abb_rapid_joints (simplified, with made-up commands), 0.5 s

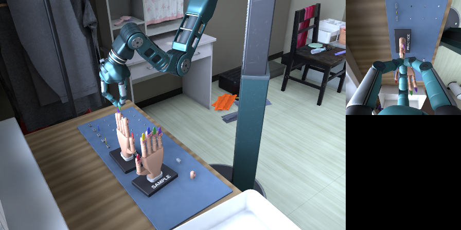R joints -63 35 100 -29 -104 -148, 346 404 260, 0 0 -100, -96 -28 0, 0, tips 0 -9 152, 7 4 152, -4 3 151. Torso joints 755. Base. Camera -41 1267 783, 19 -82 -53, -98 -20 -4
MoveAbsJ [-62.7,34.8,100.5,-28.9,-103.5,-148.5], v10, fine, tool0;
g_MoveTo 0.0;
Set_thumb [0.0,-8.7,152.0];
Set_index [6.6,3.8,152.1];
Set_middle [-4.4,2.6,150.6];
Set_torso [754.9];
Set_base [0.0,0.0,0.0];

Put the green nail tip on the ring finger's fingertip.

MoveAbsJ [-63.2,33.8,99.9,-29.2,-102.3,-147.1], v20, fine, tool0;
g_MoveTo 0.3;
Set_thumb [0.0,-2.7,149.0];
Set_index [-0.6,-3.3,146.9];
Set_middle [-3.4,1.6,150.6];
Set_base [-0.1,0.0,0.0];
